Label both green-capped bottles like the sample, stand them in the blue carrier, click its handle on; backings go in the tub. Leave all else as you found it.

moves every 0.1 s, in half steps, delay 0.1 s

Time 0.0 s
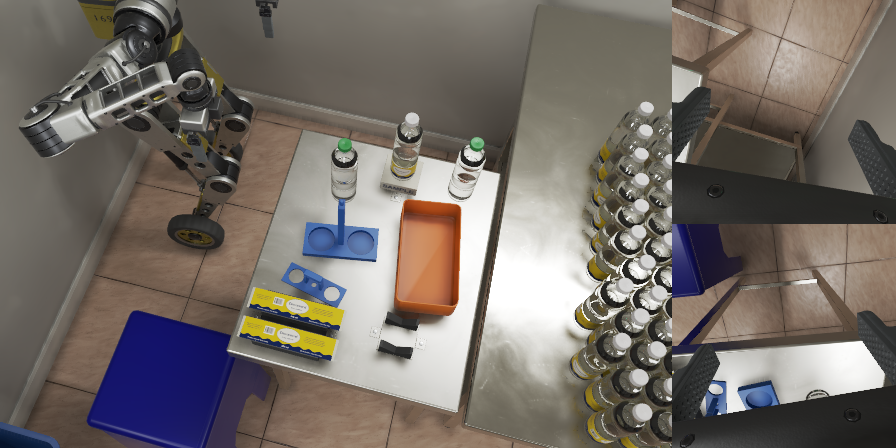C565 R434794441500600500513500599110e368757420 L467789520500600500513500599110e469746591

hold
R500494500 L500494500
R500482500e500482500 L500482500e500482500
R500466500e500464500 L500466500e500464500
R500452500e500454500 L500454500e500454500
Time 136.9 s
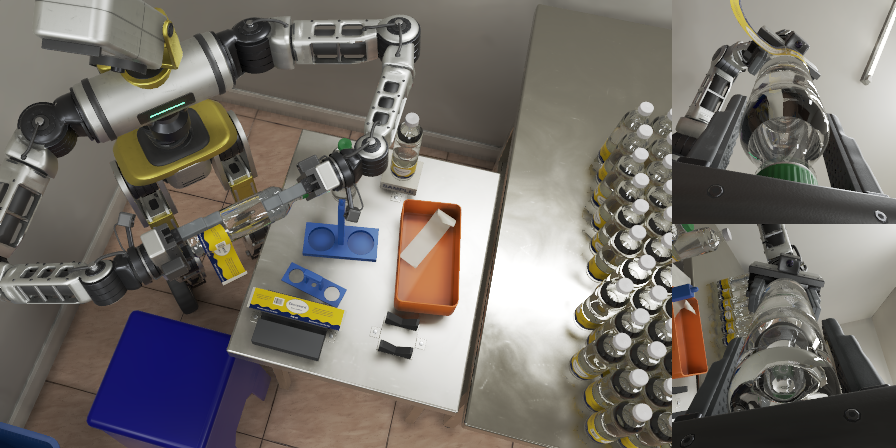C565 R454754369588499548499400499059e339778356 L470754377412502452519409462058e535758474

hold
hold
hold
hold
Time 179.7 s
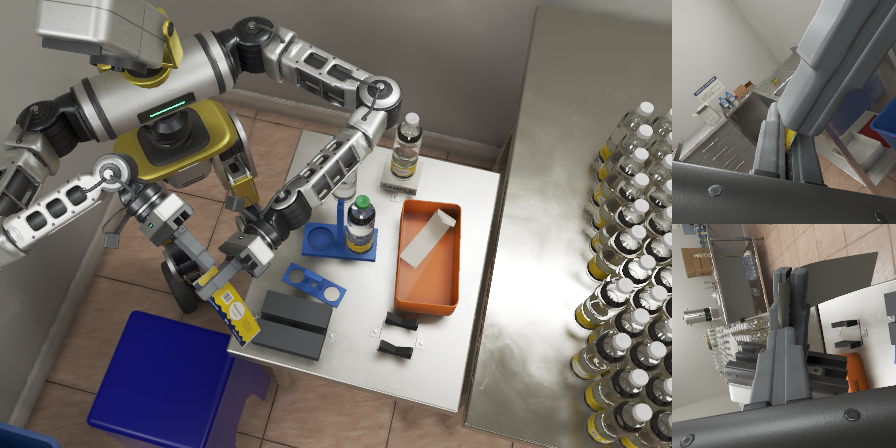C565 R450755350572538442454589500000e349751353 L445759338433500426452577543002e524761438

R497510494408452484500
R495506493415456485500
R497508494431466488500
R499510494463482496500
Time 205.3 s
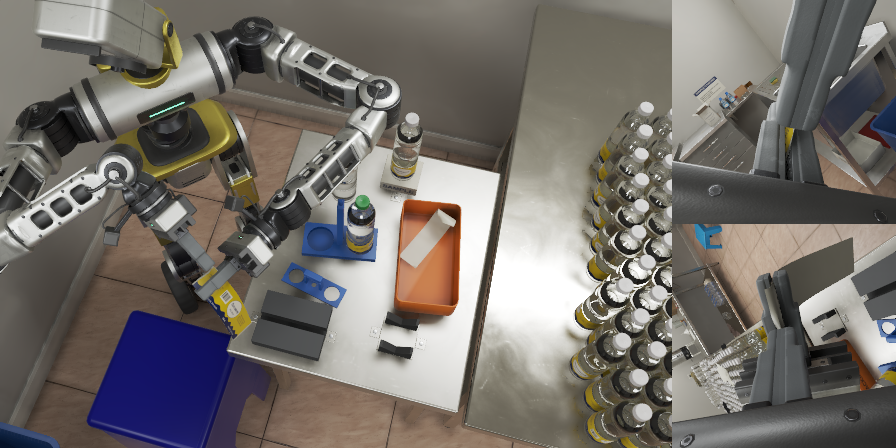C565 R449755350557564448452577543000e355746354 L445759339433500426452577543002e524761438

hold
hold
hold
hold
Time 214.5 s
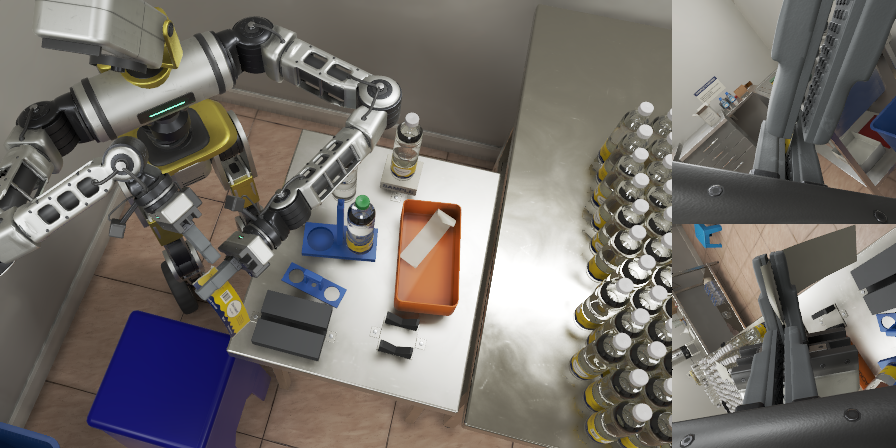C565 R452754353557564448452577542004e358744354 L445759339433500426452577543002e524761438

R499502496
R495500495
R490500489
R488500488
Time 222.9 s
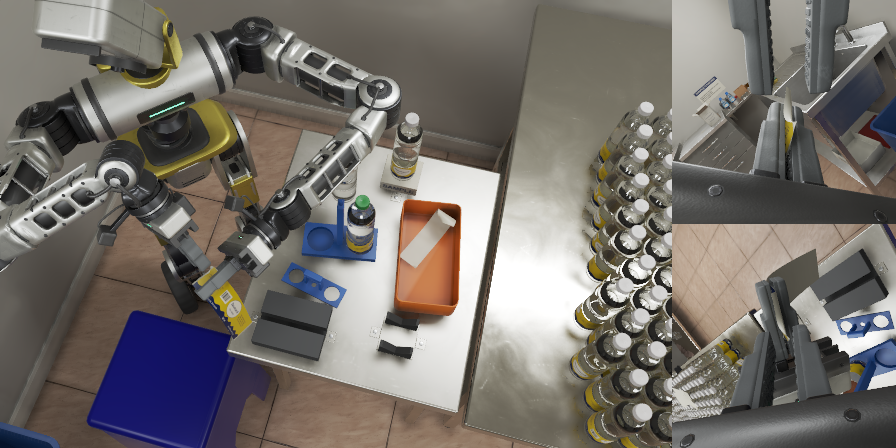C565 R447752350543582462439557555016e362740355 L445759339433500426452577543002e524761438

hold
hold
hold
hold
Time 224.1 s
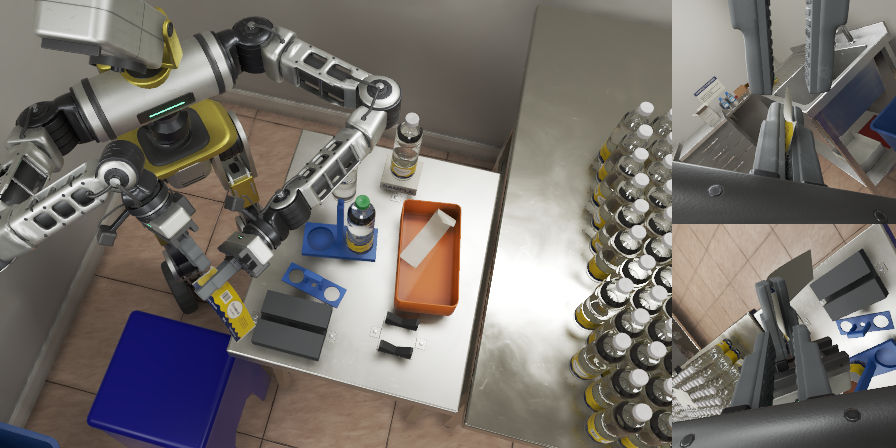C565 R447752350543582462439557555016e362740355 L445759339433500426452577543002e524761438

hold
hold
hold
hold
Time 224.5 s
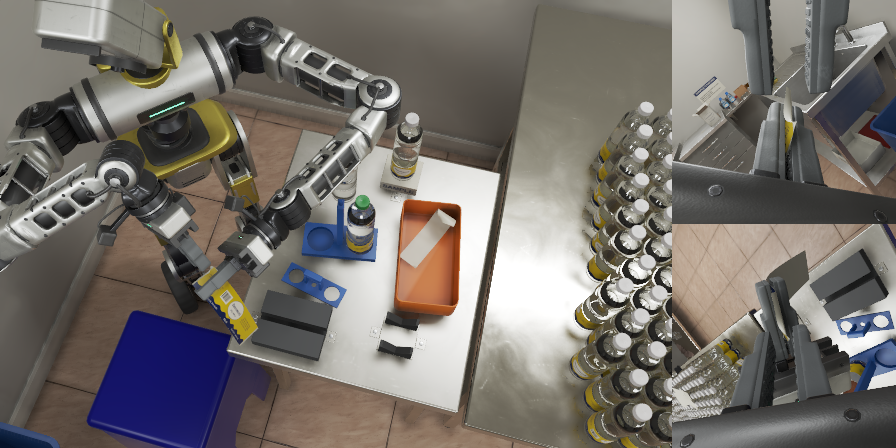C565 R447752350543582462439557555016e362740355 L445759339433500426452577543002e524761438

hold
hold
hold
hold
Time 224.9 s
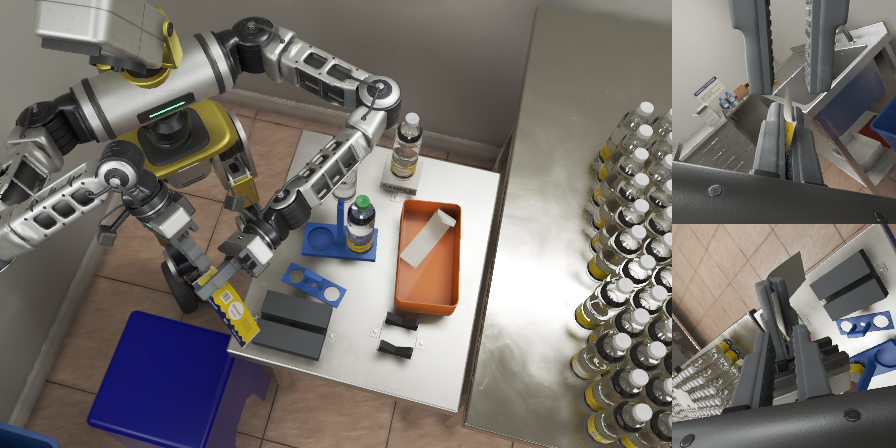C565 R447752350543582462439557555016e362740355 L445759339433500426452577543002e524761438

hold
hold
hold
hold
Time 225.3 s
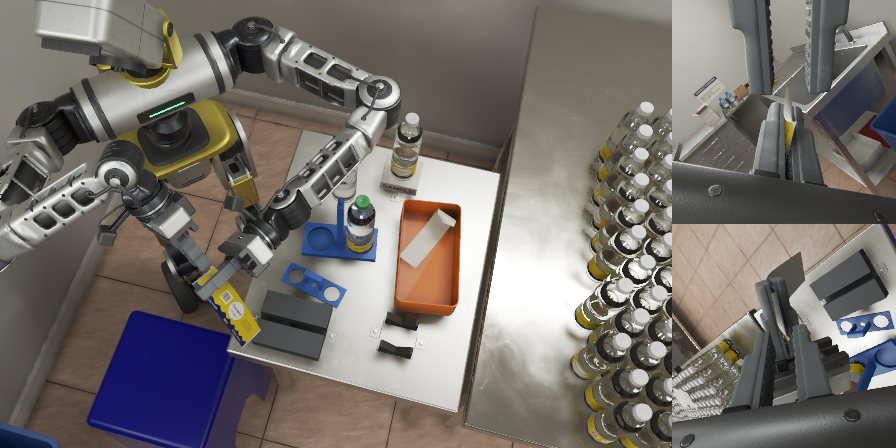C565 R447752350543582462439557555016e362740355 L445759339433500426452577543002e524761438

hold
hold
hold
hold
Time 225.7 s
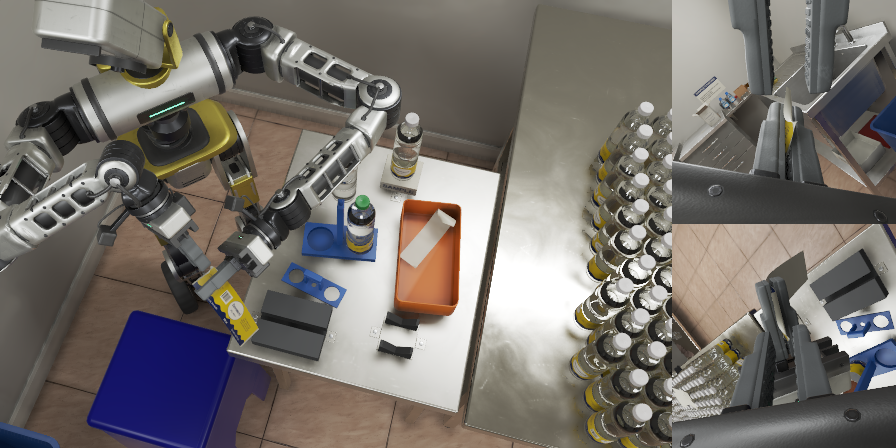C565 R447752350543582462439557555016e362740355 L445759339433500426452577543002e524761438

hold
hold
hold
hold
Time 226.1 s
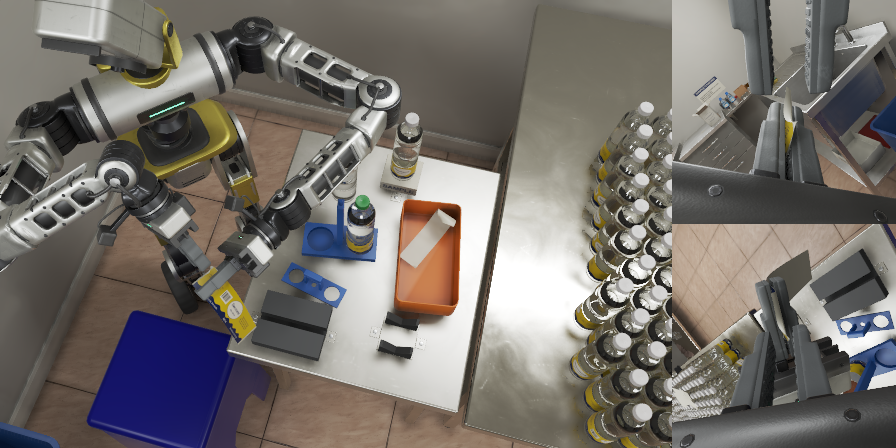C565 R447752350543582462439557555016e362740355 L445759339433500426452577543002e524761438

hold
hold
hold
hold
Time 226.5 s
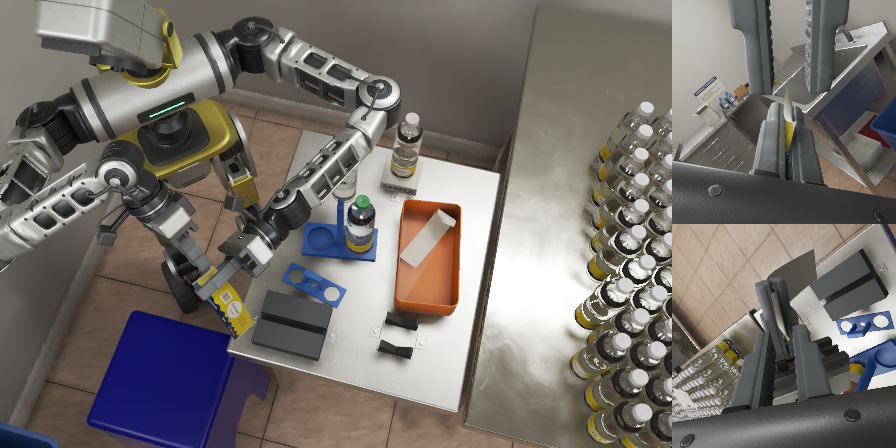C565 R447752350543582462439557555016e362740355 L445759339433500426452577543002e524761438

hold
hold
hold
hold
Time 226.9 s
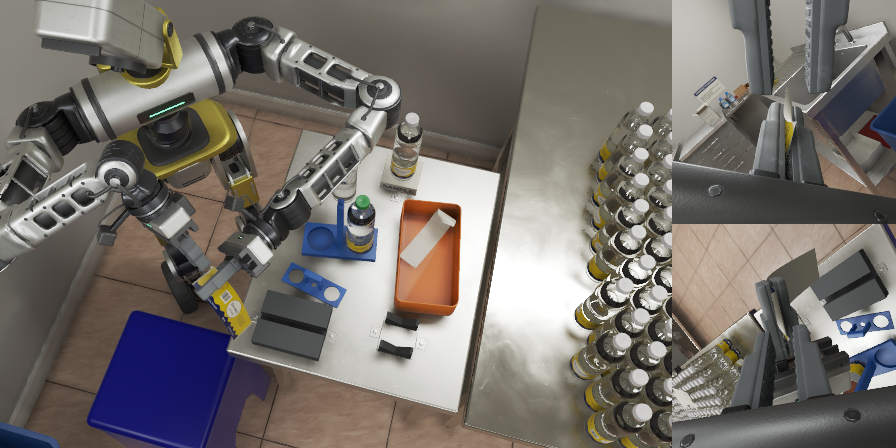C565 R447752350543582462439557555016e362740355 L445759339433500426452577543002e524761438

hold
hold
hold
hold
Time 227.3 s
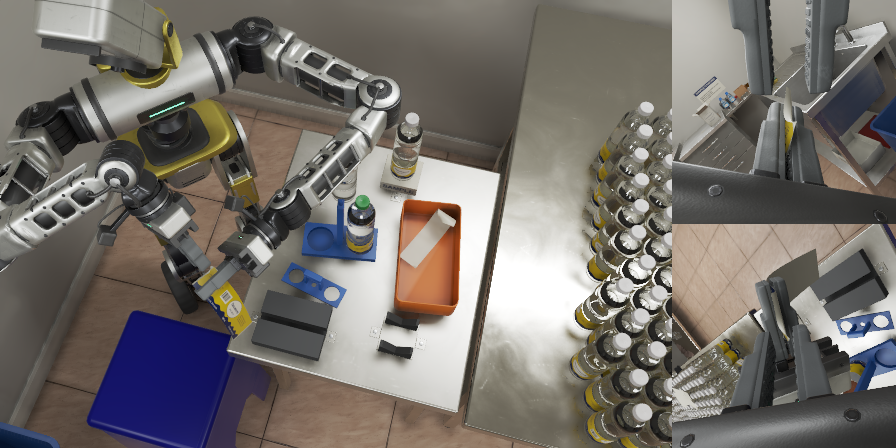C565 R447752350543582462439557555016e362740355 L445759339433500426452577543002e524761438

hold
hold
hold
hold
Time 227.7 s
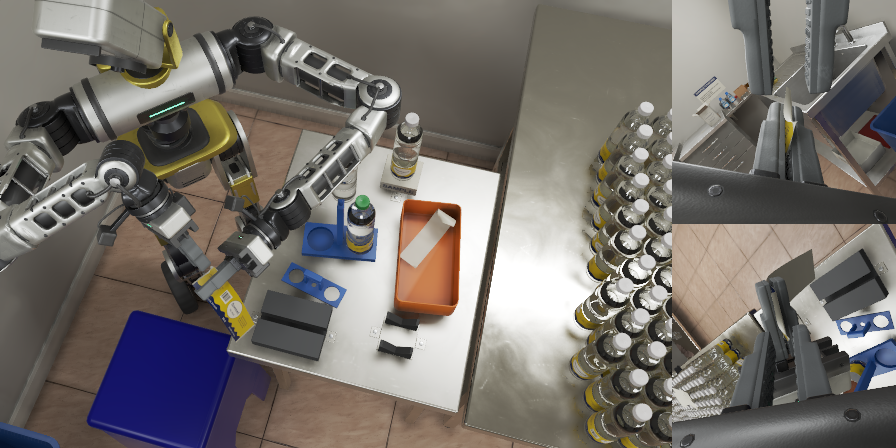C565 R447752350543582462439557555016e362740355 L445759339433500426452577543002e524761438

hold
hold
hold
hold
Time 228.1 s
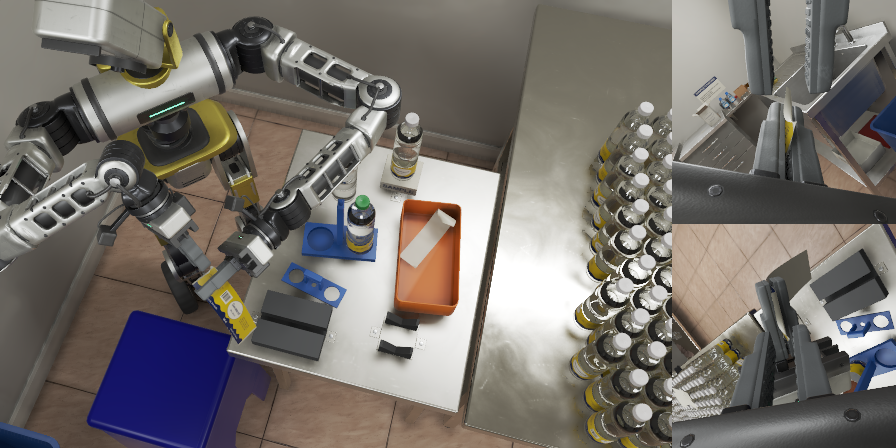C565 R447752350543582462439557555016e362740355 L445759339433500426452577543002e524761438

hold
hold
hold
hold
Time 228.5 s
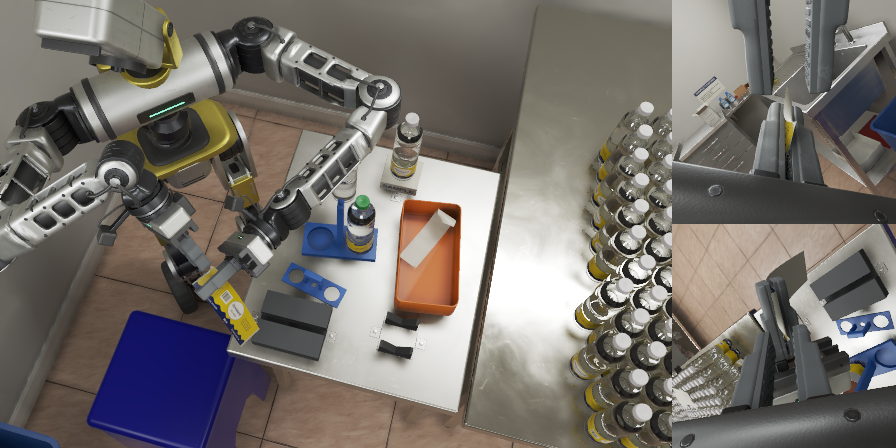C565 R447752350543582462439557555016e362740355 L445759339433500426452577543002e524761438

hold
hold
hold
hold
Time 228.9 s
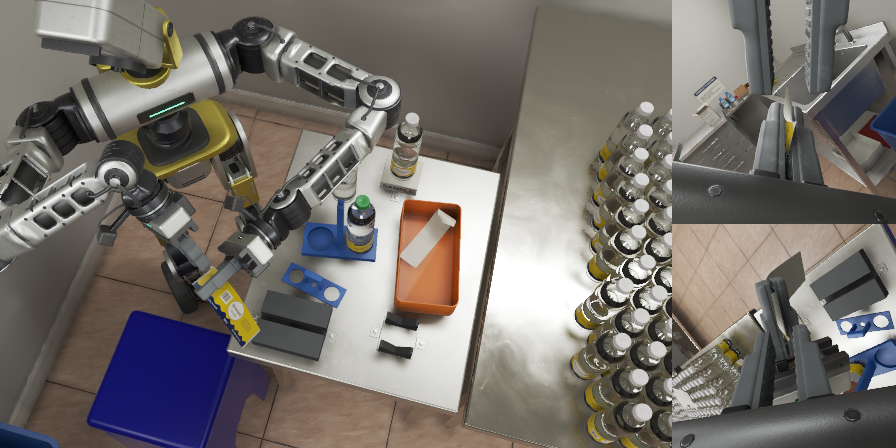C565 R447752350543582462439557555016e362740355 L445759339433500426452577543002e524761438

hold
hold
hold
hold
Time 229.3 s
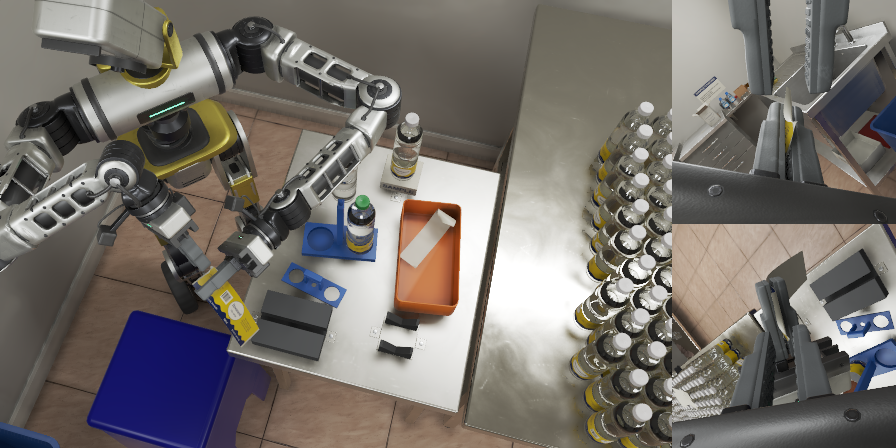C565 R447752350543582462439557555016e362740355 L445759339433500426452577543002e524761438

hold
hold
hold
hold
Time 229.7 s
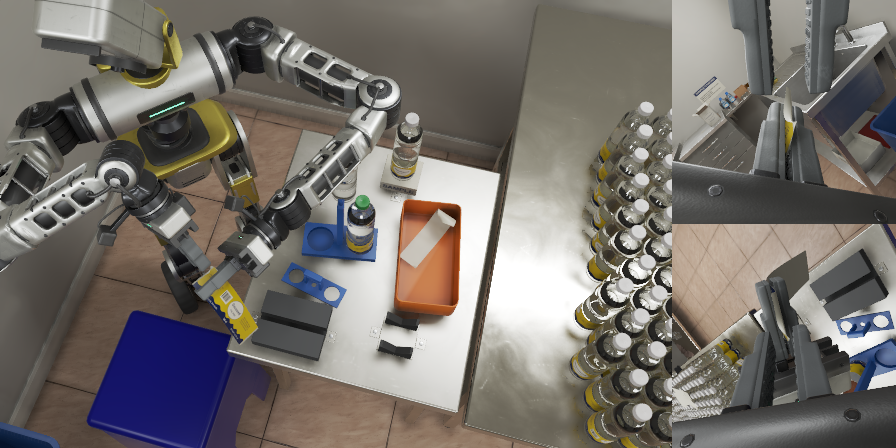C565 R447752350543582462439557555016e362740355 L445759339433500426452577543002e524761438

hold
hold
hold
hold
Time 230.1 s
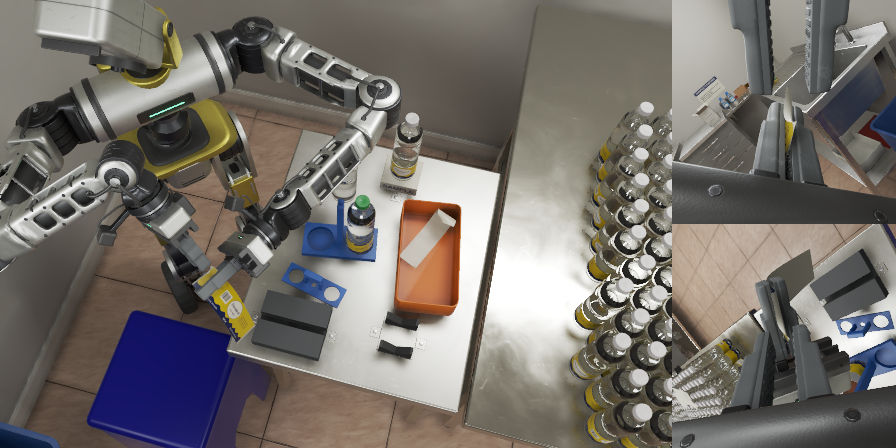C565 R447752350543582462439557555016e362740355 L445759339433500426452577543002e524761438

hold
hold
hold
hold
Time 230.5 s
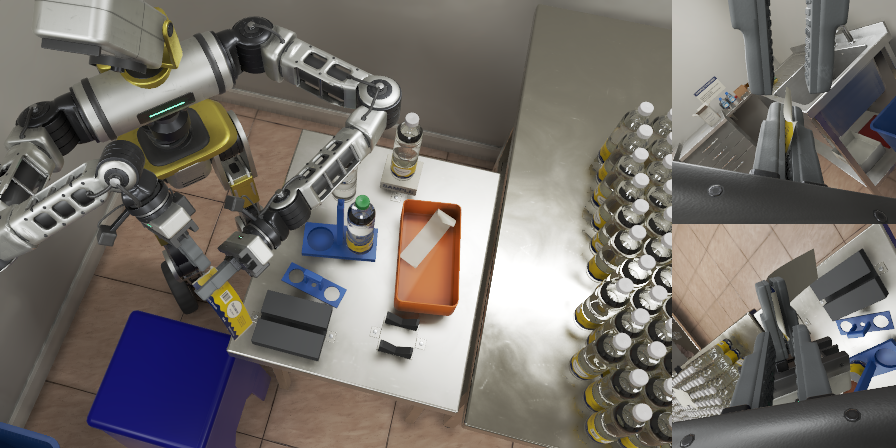C565 R447752350543582462439557555016e362740355 L445759339433500426452577543002e524761438

hold
hold
hold
hold
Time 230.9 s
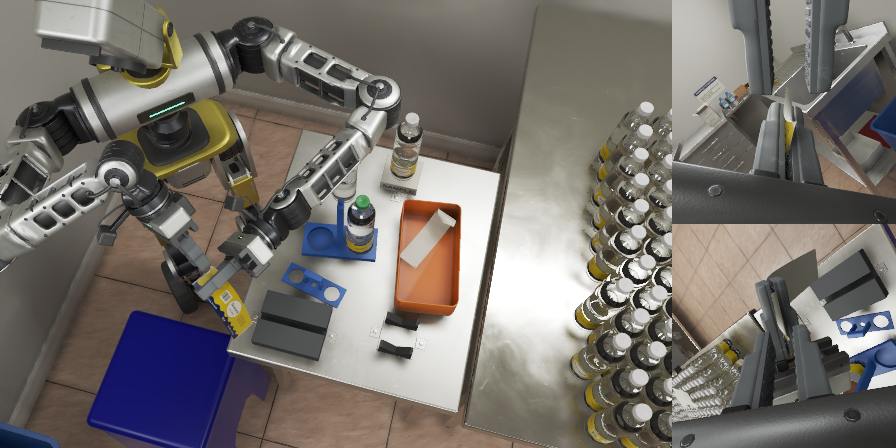C565 R447752350543582462439557555016e362740355 L445759339433500426452577543002e524761438

hold
hold
hold
hold
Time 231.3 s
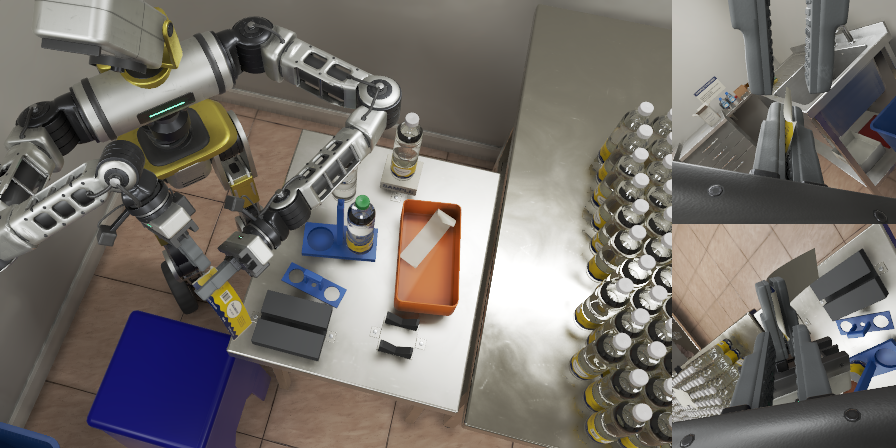C565 R447752350543582462439557555016e362740355 L445759339433500426452577543002e524761438

hold
hold
hold
hold
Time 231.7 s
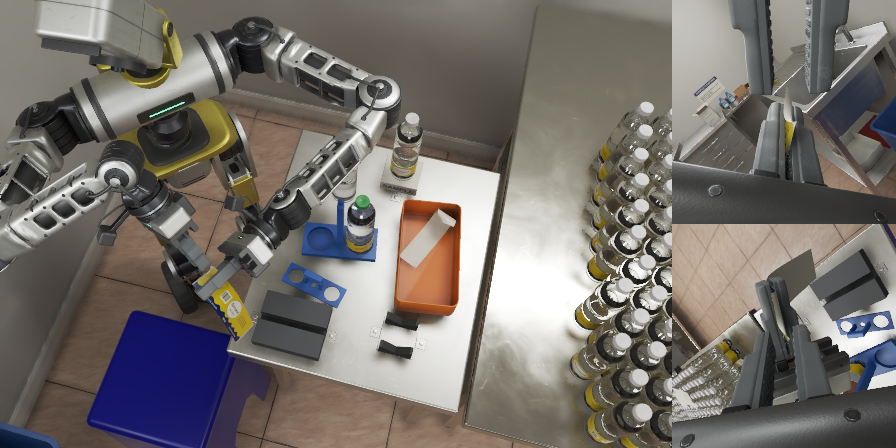C565 R447752350543582462439557555016e362740355 L445759339433500426452577543002e524761438

hold
hold
hold
R502502500507500509497
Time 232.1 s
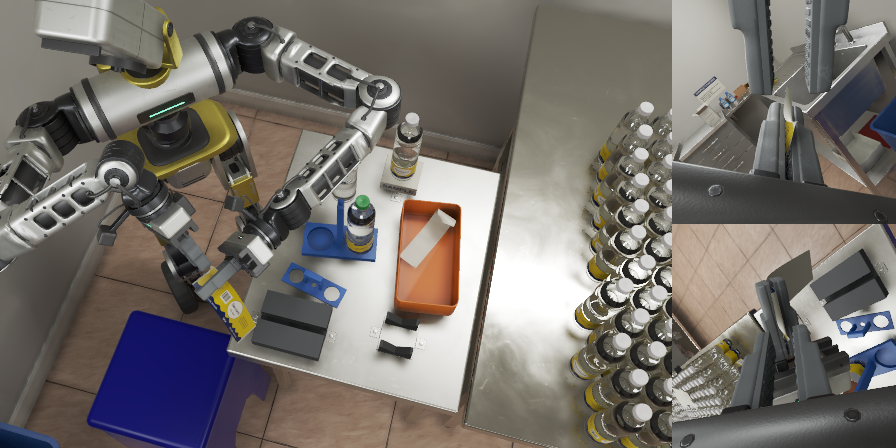C565 R447752350543582462439557555016e362740355 L445759339433500426452577543002e524761438

R506502499515500518500e529482506
R510504500525500529500e547470513
R510506500529500534500e556460520
R510506500529500530500e550462523
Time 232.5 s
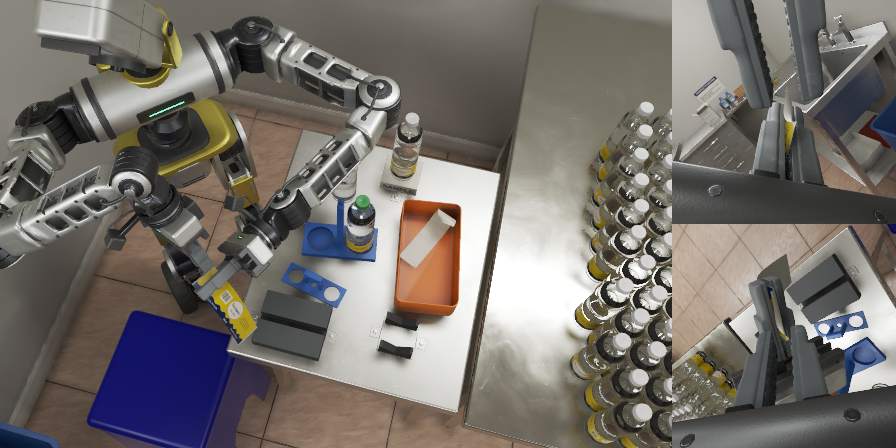C565 R448753350525594476430535562013e371735357 L445759339433500426452577543002e524761438

R508504501522500523500e538470521
R504508499510500513500e522486511
R502510498503500504500
R500510498
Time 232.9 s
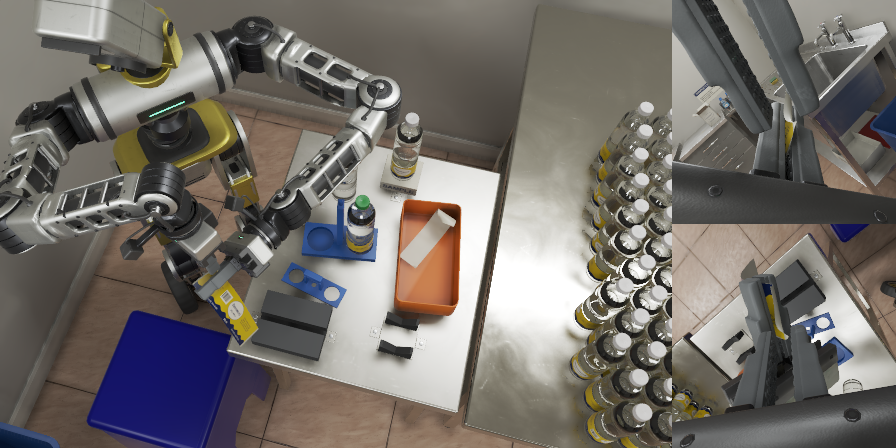C565 R450754350515598486427520565013e376731360 L445759339433500426452577543002e524761438

R500508498
R502504500
hold
hold
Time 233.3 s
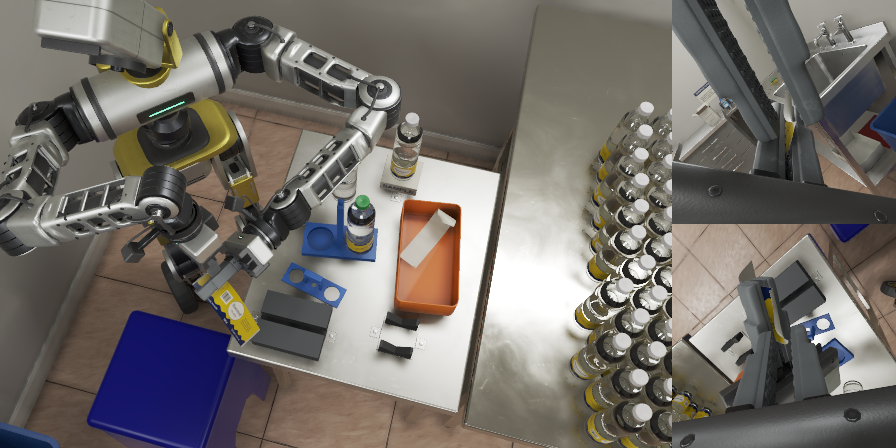C565 R450755350515598486427520565013e376732360 L445759339433500426452577543002e524761438

hold
hold
hold
hold
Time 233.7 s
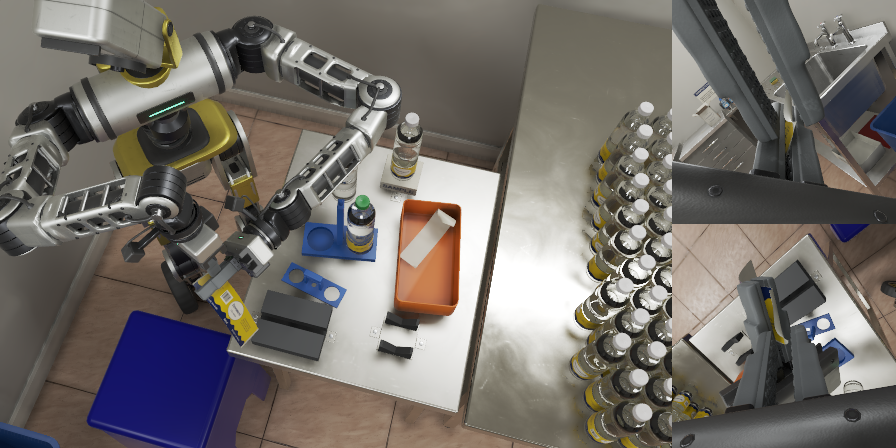C565 R450755350515598486427520565013e376732360 L445759339433500426452577543002e524761438

hold
hold
hold
hold
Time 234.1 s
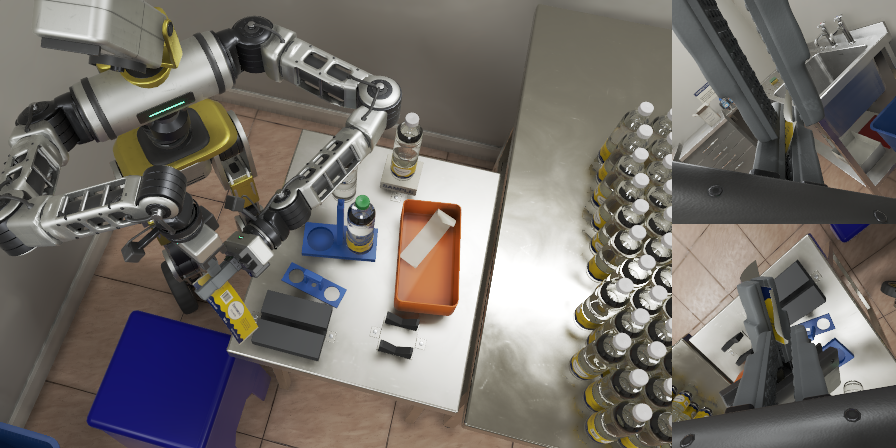C565 R450755350515598486427520565013e376732360 L445759339433500426452577543002e524761438

hold
hold
hold
hold
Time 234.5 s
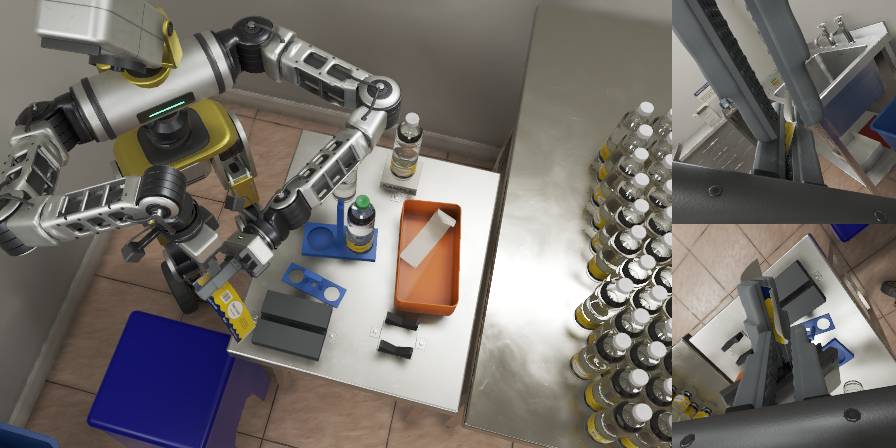C565 R450755350515598486427520565013e376732360 L445759339433500426452577543002e524761438

hold
hold
hold
hold
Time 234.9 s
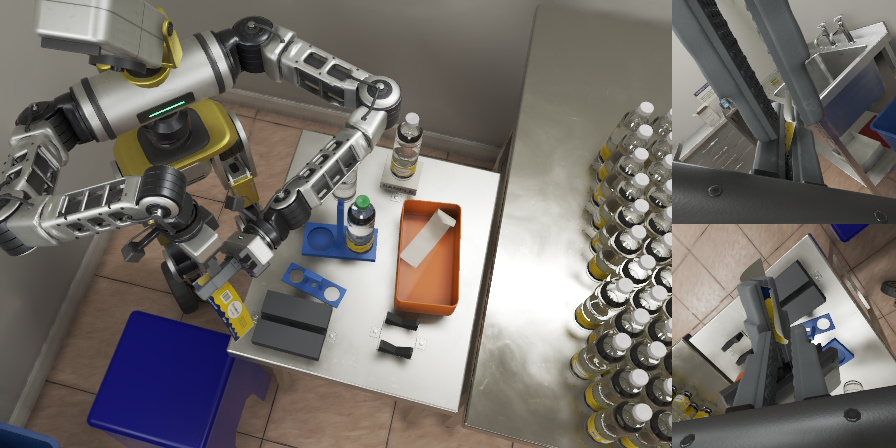C565 R450755350515598486427520565013e376732360 L445759339433500426452577543002e524761438

hold
hold
hold
hold
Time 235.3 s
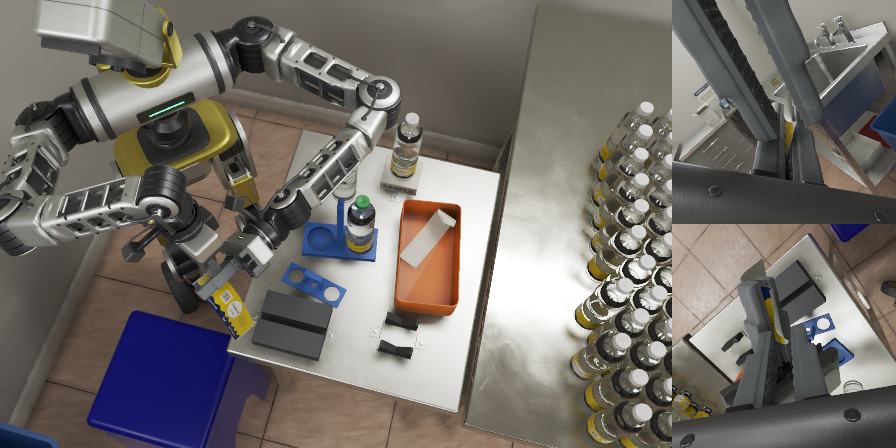C565 R450755350515598486427520565013e376732360 L445759339433500426452577543002e524761438

hold
hold
hold
hold
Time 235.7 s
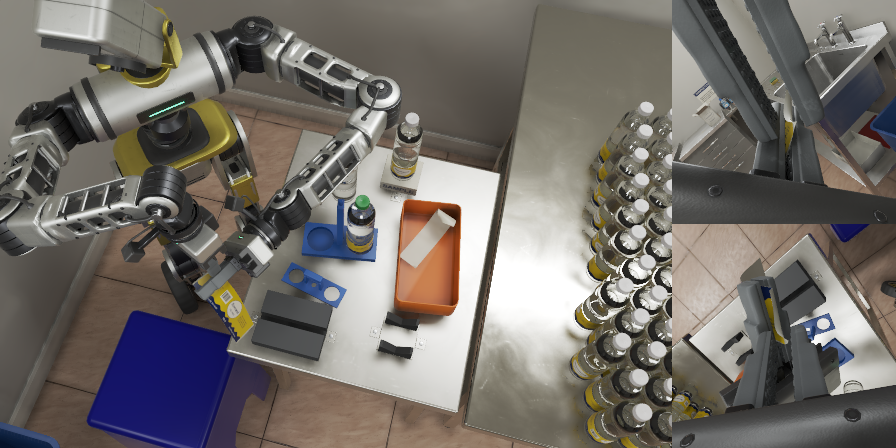C565 R450755350515598486427520565013e376732360 L445759339433500426452577543002e524761438

hold
hold
hold
hold
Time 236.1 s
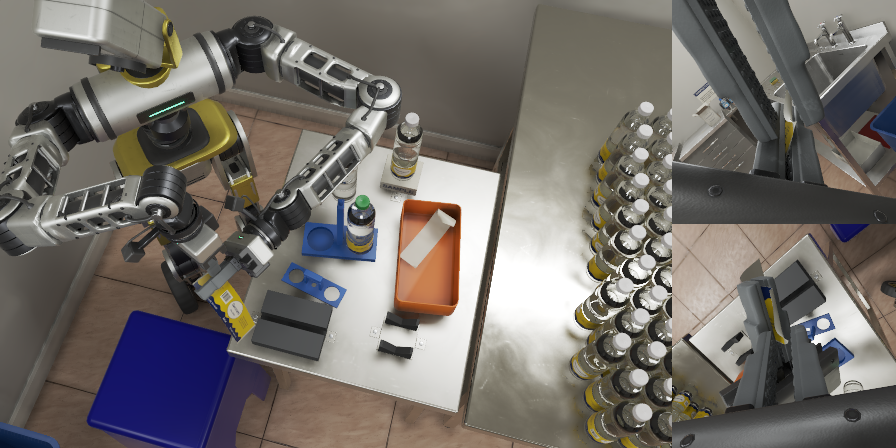C565 R450755350515598486427520565013e376732360 L445759339433500426452577543002e524761438

hold
hold
hold
hold
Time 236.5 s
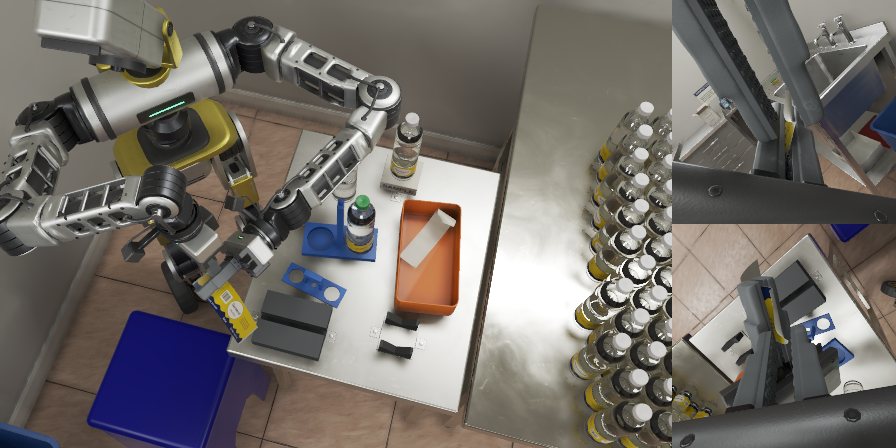C565 R450755350515598486427520565013e376732360 L445759339433500426452577543002e524761438

hold
hold
hold
hold
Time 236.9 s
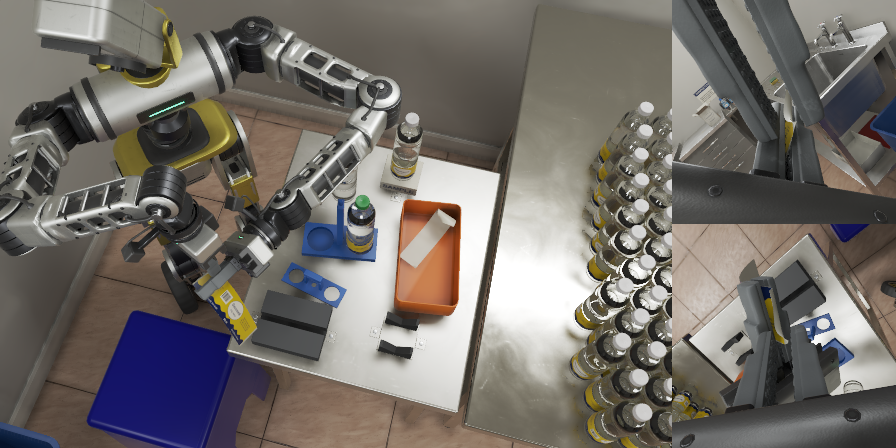C565 R450755350515598486427520565013e376732360 L445759339433500426452577543002e524761438

hold
hold
hold
hold
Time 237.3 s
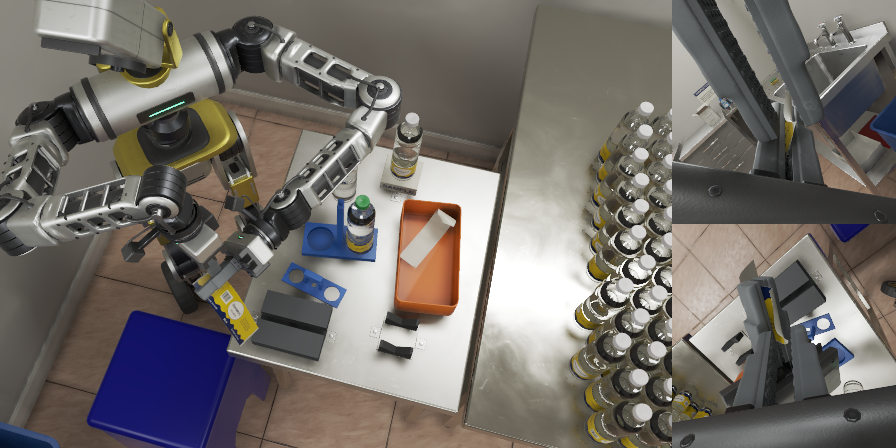C565 R450755350515598486427520565013e376732360 L445759339433500426452577543002e524761438

hold
hold
R500502500
hold
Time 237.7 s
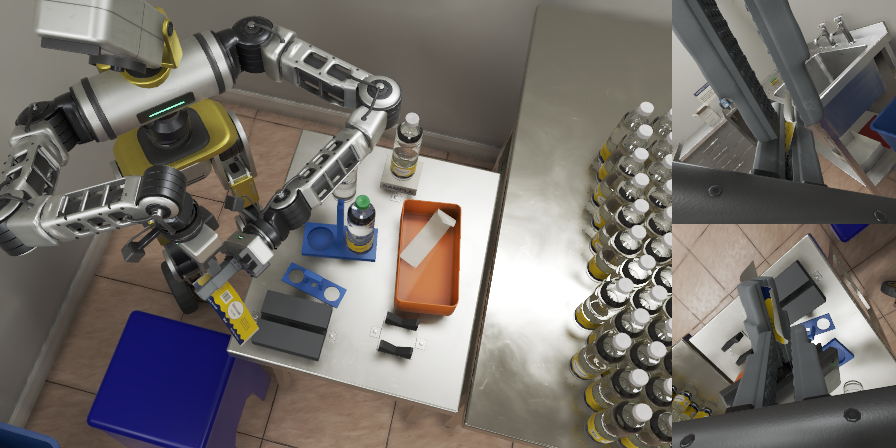C565 R450755350515598486427521565013e376732360 L445759339433500426452577543002e524761438

hold
R502502500500500500487
hold
R500502500
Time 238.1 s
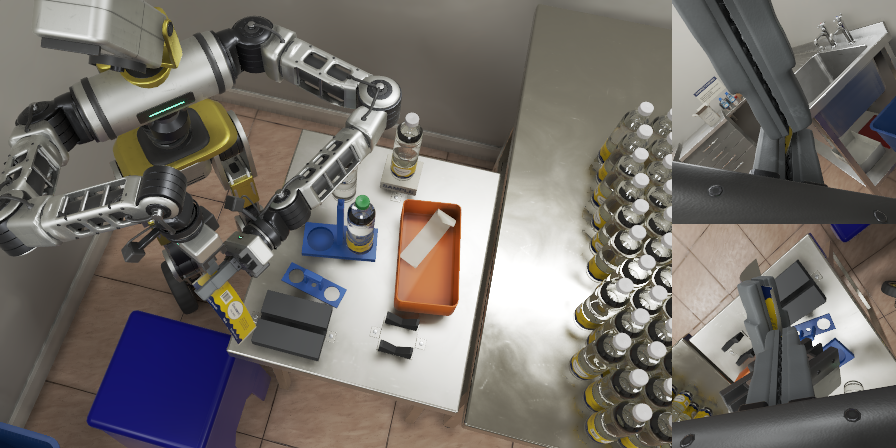C565 R450755350515598486427521565000e376732360 L445759339433500426452577543002e524761438

hold
hold
hold
hold
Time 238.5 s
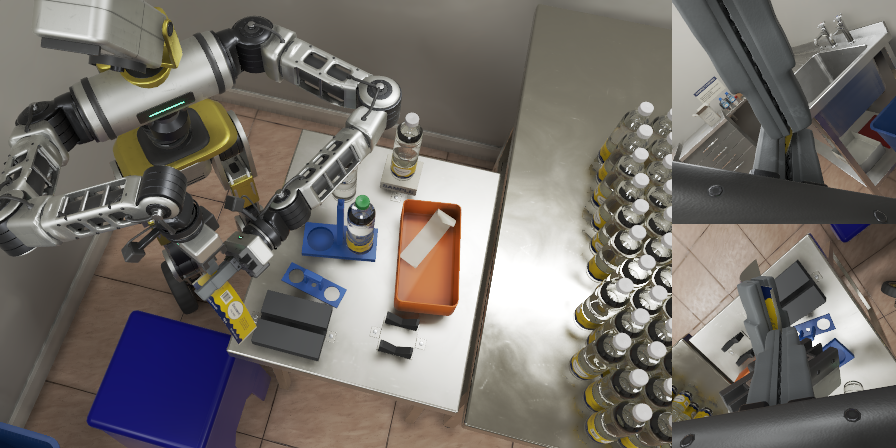C565 R450755350515598486427521565000e376732360 L445759339433500426453577543002e524761438

hold
hold
hold
hold
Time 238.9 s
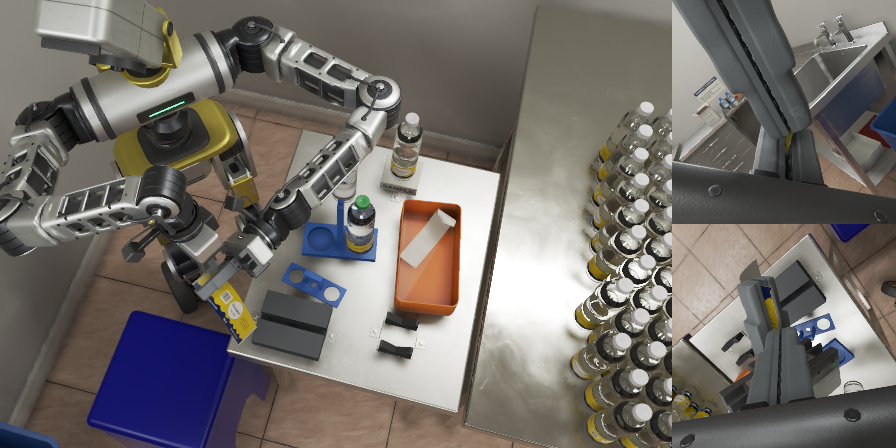C565 R450755350515598486427521565000e376732360 L445759339433500426453577543002e524761438

hold
hold
hold
hold
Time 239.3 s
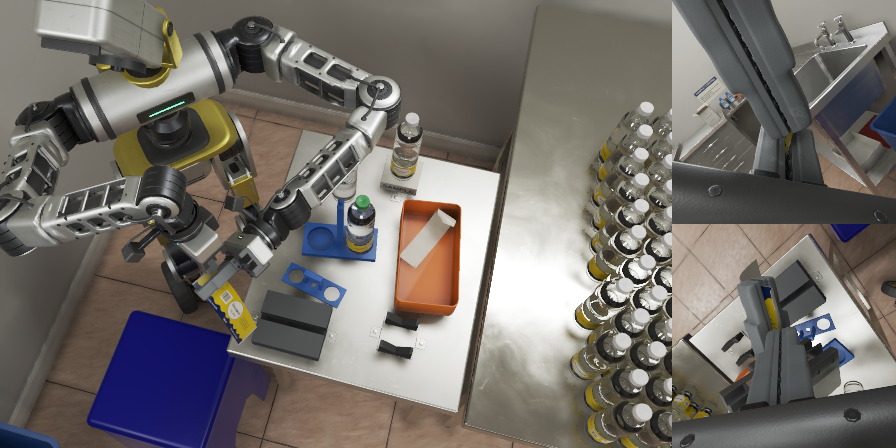C565 R450755350515598486427521565000e376732360 L445759339433500426453577543002e524761438

hold
hold
hold
hold
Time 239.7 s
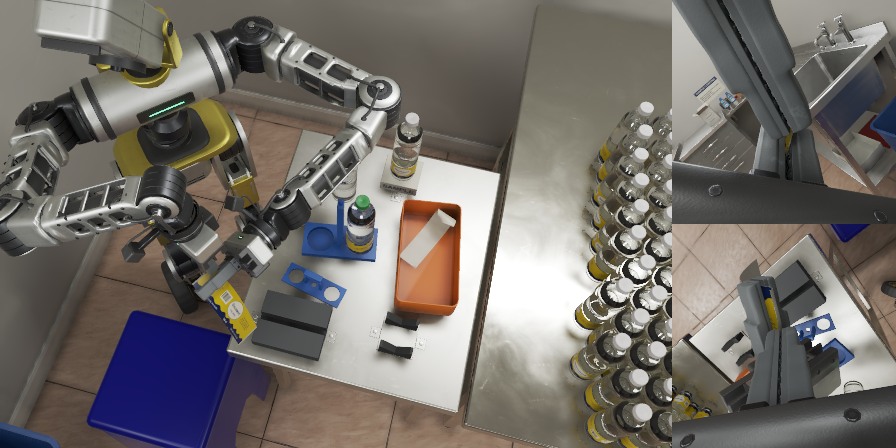C565 R450755350515598486427521565000e376732360 L445759339433500426453577543002e524761438

hold
hold
hold
hold
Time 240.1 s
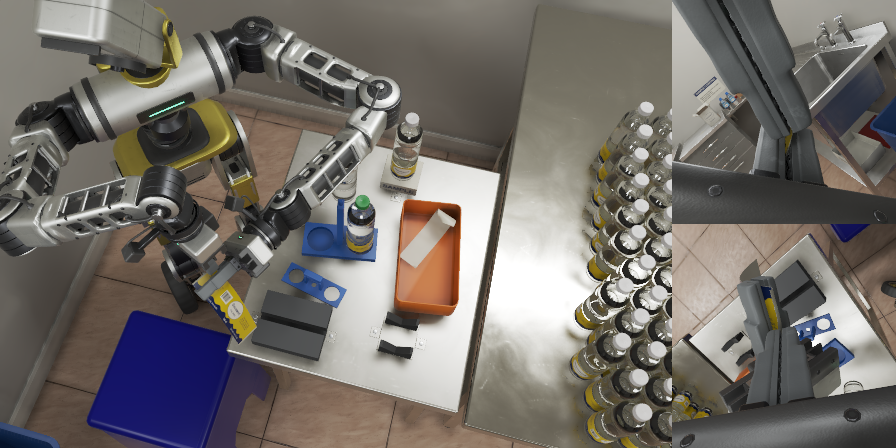C565 R450755350515598486427521565000e376732360 L445759339433500426453577543002e524761438

hold
hold
hold
hold
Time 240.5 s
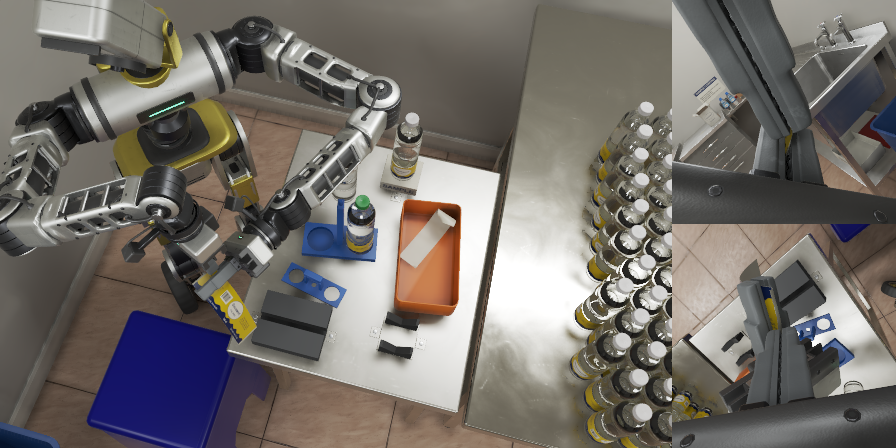C565 R450755350515598486427521565000e376732360 L445759339433500426453577543002e524761438

hold
hold
hold
hold
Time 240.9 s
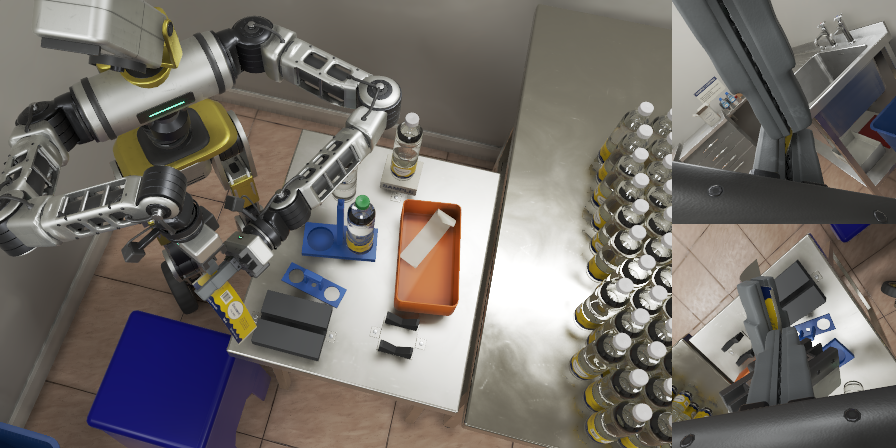C565 R450755350515598486427521565000e376732360 L445759339433500426453577543002e524761438

hold
hold
hold
hold
